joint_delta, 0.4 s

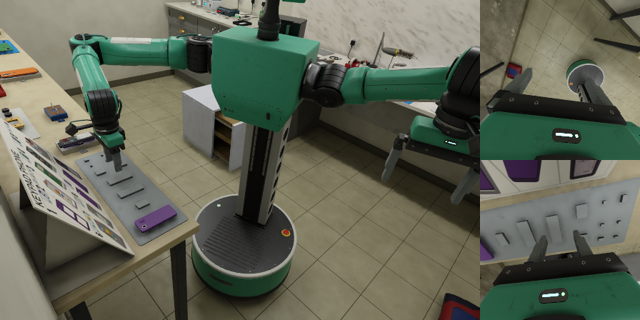R joints 88 61 -94 116 -93 85 -103, 511 -298 927, 0 0 -100, -37 -93 0, 54. L joints 148 68 -131 95 110 -103 22, 513 497 1191, 0 0 -100, 0 -100 0, 110. Torso joints 618. Base. Camera 1050 346 1521, -75 -30 -58, -43 90 9

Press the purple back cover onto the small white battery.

R506354497438503499580500 L501501500501500500500500 B500500500
